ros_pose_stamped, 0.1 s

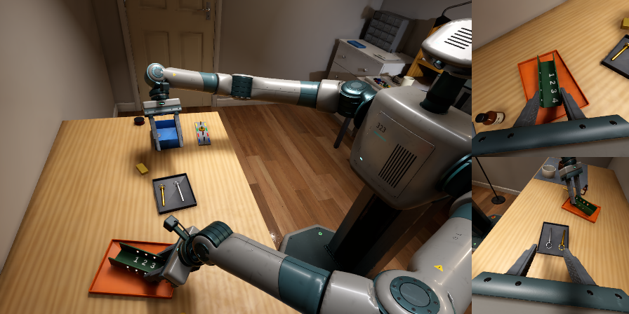R 710 -393 933, -2 66 -75, 100 2 0, 70. L 828 -10 835, 48 -37 -79, -62 -78 -1, 50. Camera 815 354 1520, -35 -68 -64, -92 37 10
right_pose: {position: {x: 0.7098, y: -0.3932, z: 0.9326}, orientation: {x: -0.655, y: -0.666, z: -0.248, w: 0.255}}
right_gripper: {position: 0.0696}
left_pose: {position: {x: 0.8284, y: -0.0099, z: 0.8355}, orientation: {x: 0.894, y: -0.314, z: 0.304, w: 0.103}}
left_gripper: {position: 0.0500}

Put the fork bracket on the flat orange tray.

right_pose: {position: {x: 0.7094, y: -0.3932, z: 0.9329}, orientation: {x: -0.655, y: -0.666, z: -0.248, w: 0.255}}
left_pose: {position: {x: 0.8280, y: -0.0097, z: 0.8315}, orientation: {x: 0.893, y: -0.314, z: 0.305, w: 0.103}}
left_gripper: {position: 0.0397}
